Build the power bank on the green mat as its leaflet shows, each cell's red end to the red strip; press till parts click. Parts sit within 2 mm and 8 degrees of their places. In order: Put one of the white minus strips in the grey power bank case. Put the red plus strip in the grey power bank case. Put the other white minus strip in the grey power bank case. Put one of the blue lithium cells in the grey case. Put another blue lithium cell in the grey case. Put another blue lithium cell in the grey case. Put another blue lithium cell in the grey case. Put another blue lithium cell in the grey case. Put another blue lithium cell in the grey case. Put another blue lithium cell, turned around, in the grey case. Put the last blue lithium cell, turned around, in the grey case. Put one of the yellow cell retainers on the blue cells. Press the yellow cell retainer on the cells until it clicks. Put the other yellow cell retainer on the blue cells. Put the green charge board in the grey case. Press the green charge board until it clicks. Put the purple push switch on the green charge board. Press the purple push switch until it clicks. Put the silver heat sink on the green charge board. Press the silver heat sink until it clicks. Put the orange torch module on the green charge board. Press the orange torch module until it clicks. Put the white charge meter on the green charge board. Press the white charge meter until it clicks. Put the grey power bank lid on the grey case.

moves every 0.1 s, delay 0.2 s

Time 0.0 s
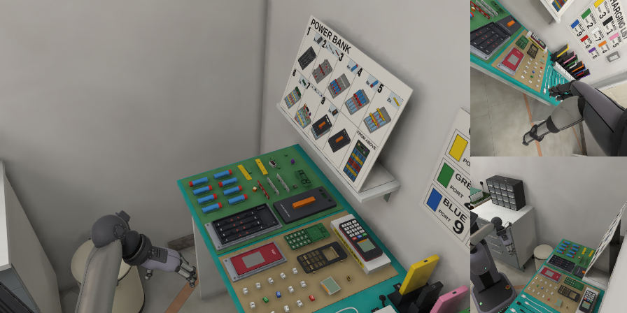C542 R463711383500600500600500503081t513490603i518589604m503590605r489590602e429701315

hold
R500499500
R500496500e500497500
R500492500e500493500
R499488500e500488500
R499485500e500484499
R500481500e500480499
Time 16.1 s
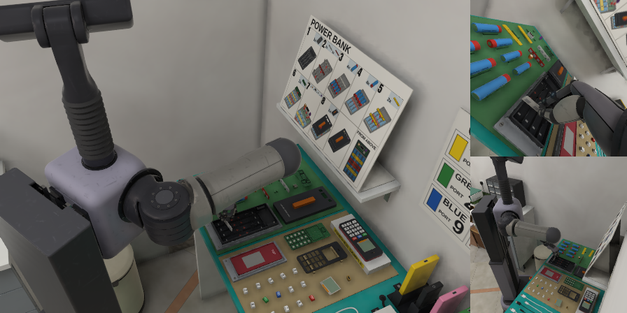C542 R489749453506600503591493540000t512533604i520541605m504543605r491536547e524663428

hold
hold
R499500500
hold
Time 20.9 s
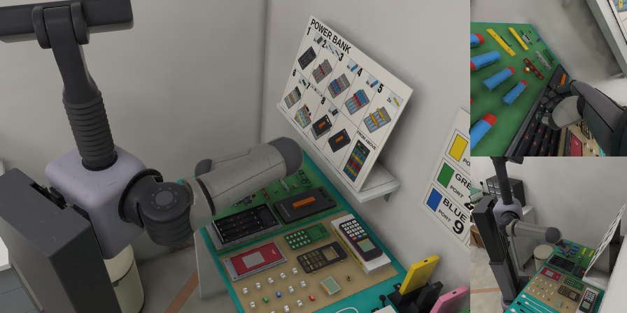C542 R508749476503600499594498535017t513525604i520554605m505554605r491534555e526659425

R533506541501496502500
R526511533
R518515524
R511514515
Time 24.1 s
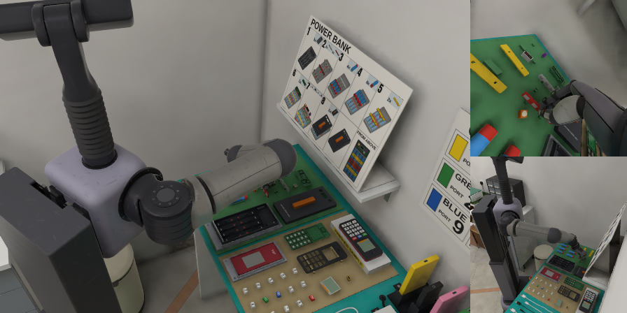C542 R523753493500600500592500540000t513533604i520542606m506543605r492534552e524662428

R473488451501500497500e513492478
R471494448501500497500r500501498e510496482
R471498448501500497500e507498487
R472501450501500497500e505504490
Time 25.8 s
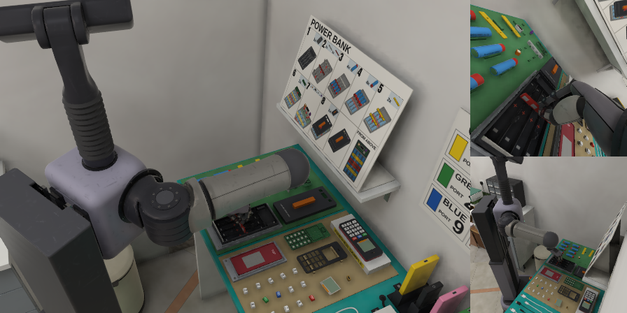C542 R504751456514599504593486533000t512533604i521541605m504543605r491535547e528664421

R499506500
R499506500
R499506501
hold
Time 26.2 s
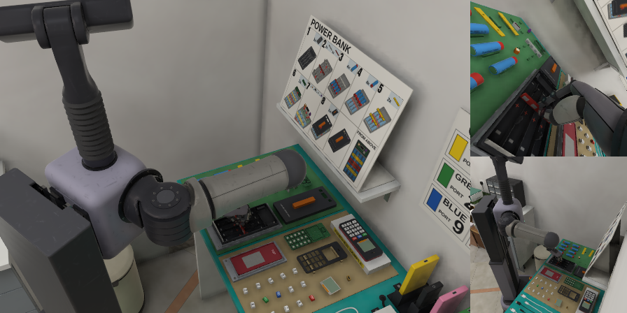C542 R504753456514599504594485532000t512533604i521541605m504543605r491535547e527666422

R499502500
hold
hold
hold
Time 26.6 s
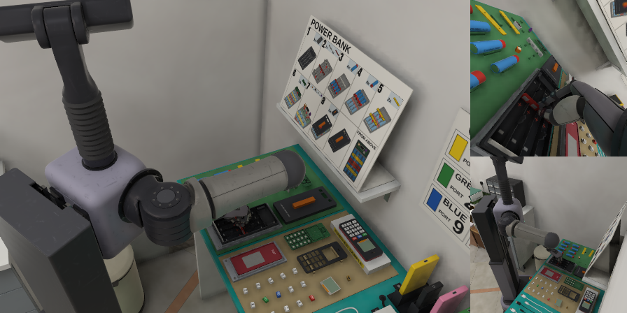C542 R503754456514599504594485532000t512533604i521541605m504543605r491535547e527667423

Rt501508497i498495498m500496498
Rt500499500i500499500m500499500
Rt500499500i500502500m500502500
Rt500498500i501504501m500503500
Rt500497500i501505501m500504500
Rt500492500i500511500m500508500r500499502
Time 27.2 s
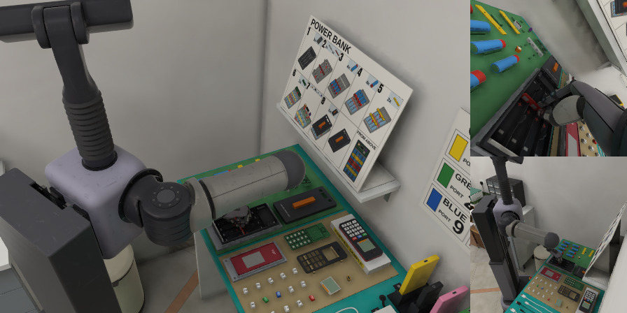C542 R503754456514599504594485532000t512530604i521542605m504544605r491535547e527667423

Rt500494500i500512500m501508500r500499504
Rt500497500i499508499r500499504
Ri499503499r500499505
Rr500499505
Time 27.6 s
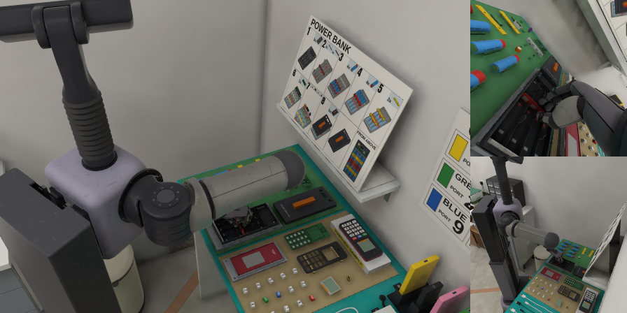C542 R503754456514599504594486532016t512524604i521554606m504553605r492534550e527667423

Rm501501500
Ri499500500r500500502
R499499500
R499498500
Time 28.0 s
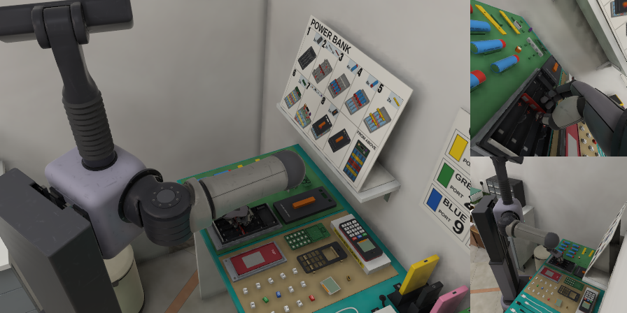C542 R503754456514599504594486532017t512524604i520554605m505554605r492533555e527667423

R500492501
R501483502
R508480512
R521486528499499502500e505483492
R533494543499498503500e504487493
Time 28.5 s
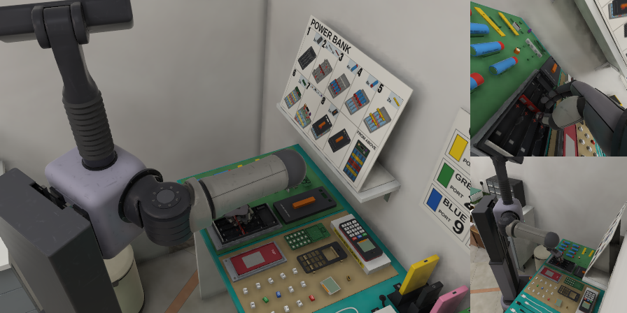C542 R504750458514599504594486532017t512525604i520554605m505554605r492534555e528663422

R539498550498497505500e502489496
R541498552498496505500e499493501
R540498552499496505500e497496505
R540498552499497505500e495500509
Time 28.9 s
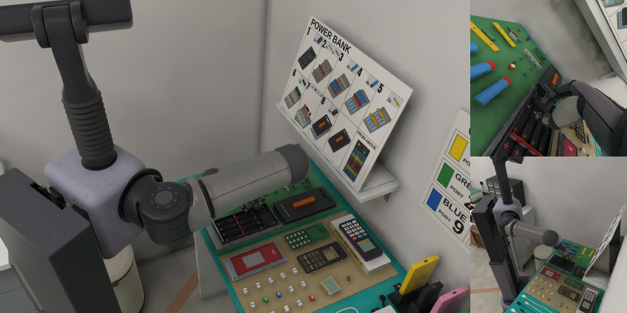C542 R517749474509600502593491535017t512525604i520554605m505554605r492534555e529659420

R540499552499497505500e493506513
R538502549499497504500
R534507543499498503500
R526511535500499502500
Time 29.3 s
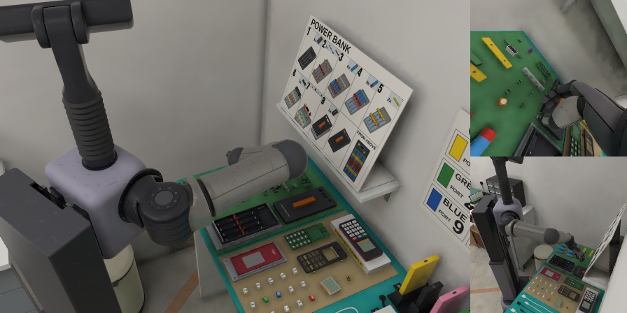C542 R532749493502600500592498539017t512525604i520554605m505554605r492534555e526660425

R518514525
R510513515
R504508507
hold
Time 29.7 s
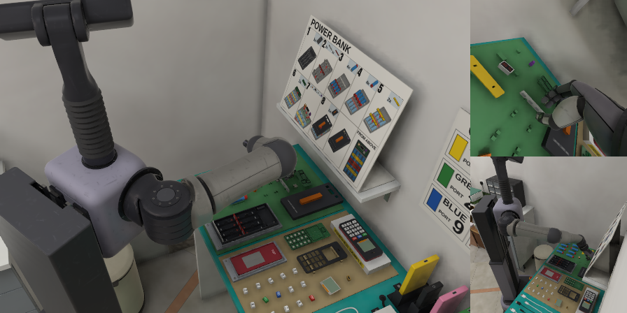C542 R540753503500600500592500540017t512525604i520554605m505554605r492534555e521667431

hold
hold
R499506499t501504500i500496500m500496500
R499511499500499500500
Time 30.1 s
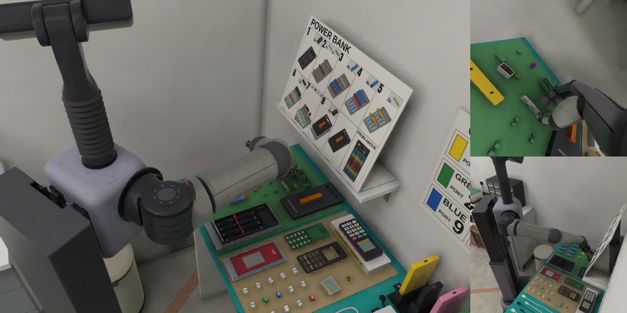C542 R540754504500600500592500540017t512525604i520554605m505554605r492534555e521668432

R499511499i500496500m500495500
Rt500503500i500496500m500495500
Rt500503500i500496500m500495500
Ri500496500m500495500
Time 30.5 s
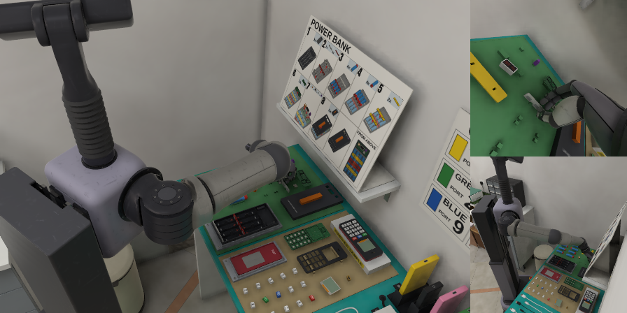C542 R540758504500600500591500541008t513529604i520550605m505549605r492534555e520670432

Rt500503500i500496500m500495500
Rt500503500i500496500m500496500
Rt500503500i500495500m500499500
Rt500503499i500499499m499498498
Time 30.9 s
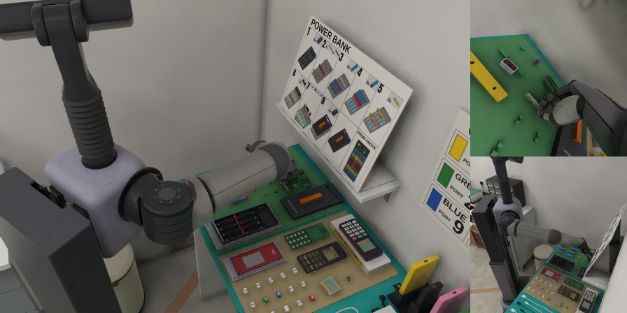C542 R540758504500600500591500541001t513531604i520545605m506544606r492534555e520670432

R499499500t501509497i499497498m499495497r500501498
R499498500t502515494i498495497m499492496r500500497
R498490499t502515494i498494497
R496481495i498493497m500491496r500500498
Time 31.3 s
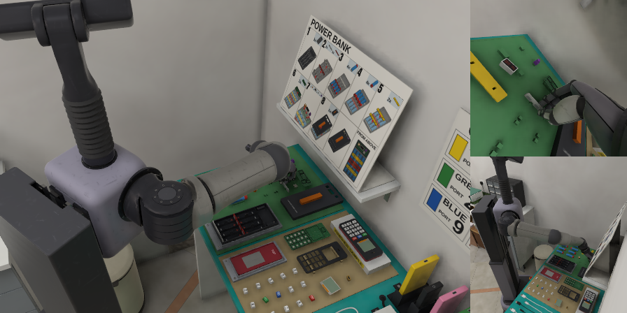C542 R540758504500600500591500541000t513533604i520544605m505544605r492534554e520670432

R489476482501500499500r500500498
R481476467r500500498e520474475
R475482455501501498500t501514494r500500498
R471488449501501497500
